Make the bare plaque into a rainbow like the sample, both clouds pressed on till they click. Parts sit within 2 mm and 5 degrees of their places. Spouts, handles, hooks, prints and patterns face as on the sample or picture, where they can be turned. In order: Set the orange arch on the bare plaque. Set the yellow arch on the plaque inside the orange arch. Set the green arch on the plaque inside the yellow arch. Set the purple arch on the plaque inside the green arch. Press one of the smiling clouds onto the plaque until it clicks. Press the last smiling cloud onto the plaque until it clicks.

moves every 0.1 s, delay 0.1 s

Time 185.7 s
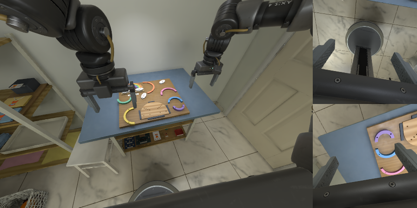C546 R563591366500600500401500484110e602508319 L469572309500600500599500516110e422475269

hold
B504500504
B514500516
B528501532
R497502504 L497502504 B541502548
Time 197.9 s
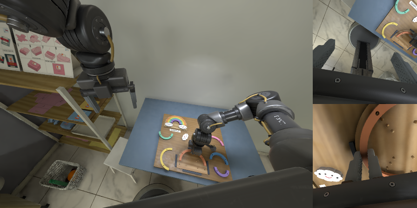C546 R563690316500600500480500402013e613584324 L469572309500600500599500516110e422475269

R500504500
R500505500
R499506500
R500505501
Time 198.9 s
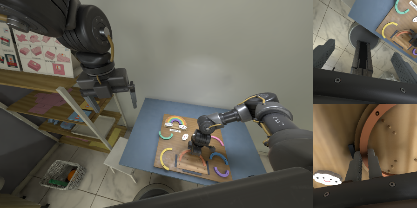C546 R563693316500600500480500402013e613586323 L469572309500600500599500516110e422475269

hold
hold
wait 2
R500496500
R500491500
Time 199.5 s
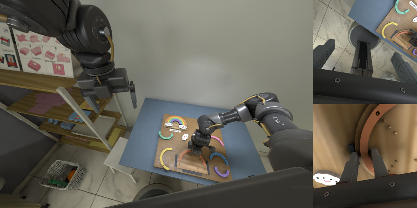C546 R564693316500600500480500402026e613586323 L469572309500600500599500516110e422475269

R493484499500495500500
R481480497500485500500
R467481496500474500500
R456489494500465500500e453497524
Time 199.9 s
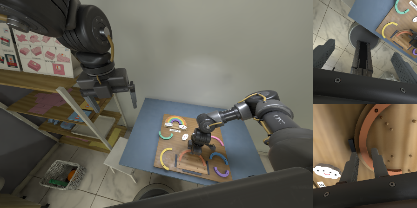C546 R561688315500600500487500401026e611584325 L469572309500600500599500516110e421475269

R450496494500460500500
R447499492500457500500
R449500493500458500500
R449501493500458500500
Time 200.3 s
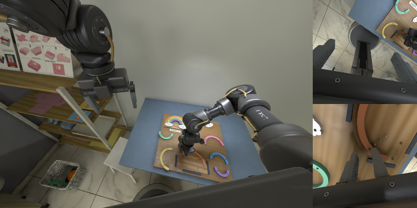C546 R546685313500600500529500404026e592584334 L469572309500600500599500516110e422475269

R449502492500458500500e438501509
R450503492500459500500
R453503493500462500500
R460504494500468500500
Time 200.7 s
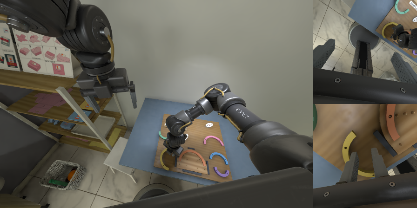C546 R524686310500600500579500439026e569585337 L469572309500600500599500516110e422475269

R470503496500476500500
R481502497500484500500
R490501499500491501500
R496500499500496501500
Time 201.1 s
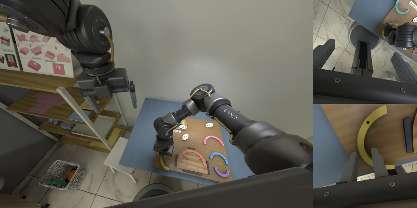C546 R512687308501600500595499470026e556586337 L469572309500600500599500516110e422475269

hold
hold
hold
R500504500
R500509501
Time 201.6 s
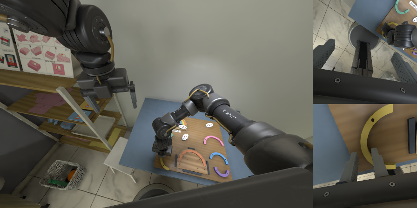C546 R511687308500600500596500473026e555586336 L469572309500600500599500516110e422475269

R500513500
R500514501
R500512500
R500508500
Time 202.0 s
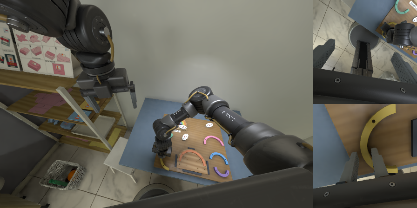C546 R511691308500600500596500473026e555589335 L469572309500600500599500516110e422475269

R500504500
hold
hold
R500500500500500500481
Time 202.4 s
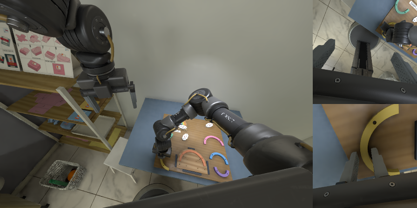C546 R511694309500600500596500473026e555590335 L469572309500600500599500516110e422475269

hold
hold
hold
hold
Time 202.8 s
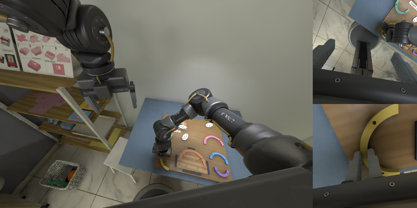C546 R511694309500600500596500473013e555590335 L469572309500600500599500516110e422475269

hold
R500493500
R502484500500501500500
R510473501500508500500e508478508
R521469501500518500500e519476509
R537477502500530499500
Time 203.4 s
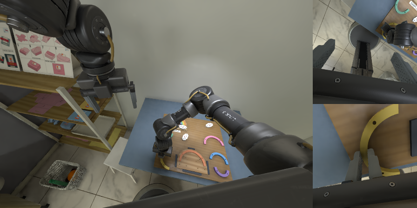C547 R511690308500600500596500472012e556587336 L469572309500600500599500516110e422475269

R549489503500540499500
R556498504500545500500
R557500504500547500500
R557500504500547500500
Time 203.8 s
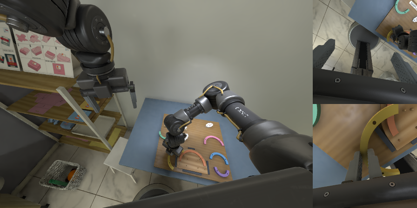C546 R528683310500600500572500431012e574583338 L469572309500600500599500516110e422475269

R556500504500546500500e564495485
R554500503500545500500
R550502503500542500500
R543507502499536500500
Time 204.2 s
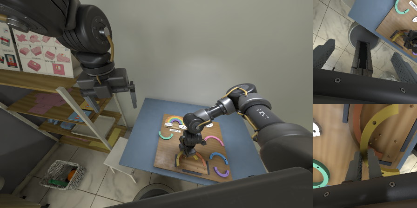C546 R549683311500600500520501402012e598582332 L469572309500600500599500516110e421475269

R533512502499527500500
R519514502500515500500
R507513501
R500509500
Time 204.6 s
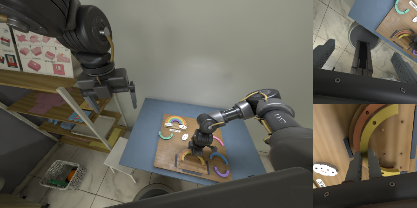C546 R562687312500600500481499402012e613583325 L469572309500600500599500516110e421475269

R499504500500500500500
hold
hold
hold
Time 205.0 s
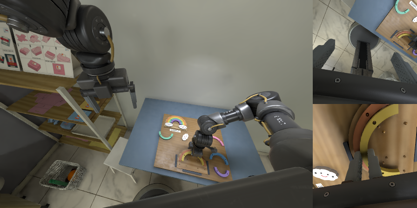C547 R563689312500600500480500402012e614585324 L469572309500600500599500516110e422475269

R500501500
R500502500500501500500
R500504499
R500505500
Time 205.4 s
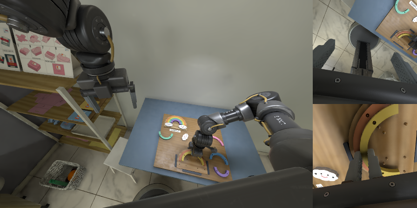C546 R563689312500600500480500402012e613585324 L469572309500600500599500516110e422475269

R500506500
R500506501
hold
hold
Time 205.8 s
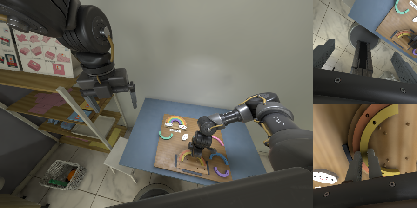C546 R563691312500600500480500402012e613586323 L469572309500600500599500516110e422475269

hold
R500500500500500500513
hold
hold
hold
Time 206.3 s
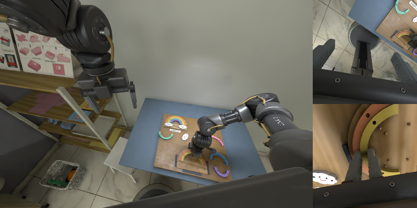C546 R563692312500600500480500402015e613587323 L469572309500600500599500516110e422475269

R500499500
R499494500
R497488502e496490506
R485484509
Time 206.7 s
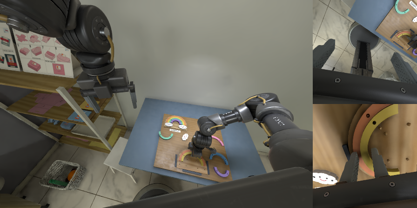C546 R563691312500600500480500402025e613586323 L469572309500600500599500516110e422475269

R472484517
R458489525
R451495530
R448499531500499499500
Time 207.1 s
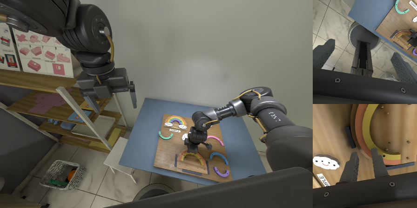C546 R554686318499600500480500402025e605582329 L469571309500600500599500516110e421475269

R448501531
R449502531e448499514
R452503530
R458503526
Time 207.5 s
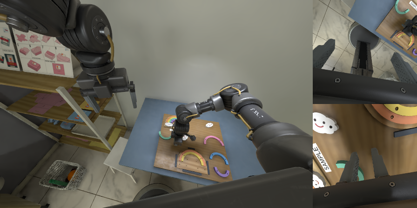C547 R535686329500600500480500402025e585583336 L469572309500600500599500516110e422475269

R465504521
R475503514
R484502509
R493500504
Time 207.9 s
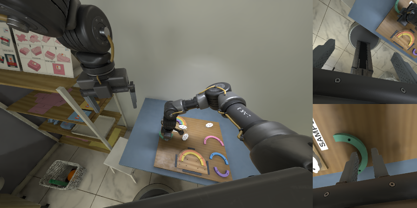C547 R522687338500600500481500402025e571584337 L469572309500600500599500516110e422475269

R498500502
hold
hold
hold
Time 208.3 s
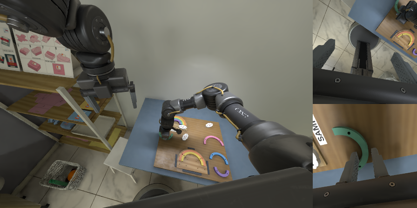C546 R519687339500600500481500402025e569584337 L469572309500600500599500516110e422475269

R500504500
R501508500
R501512500
R501512500
R500510500
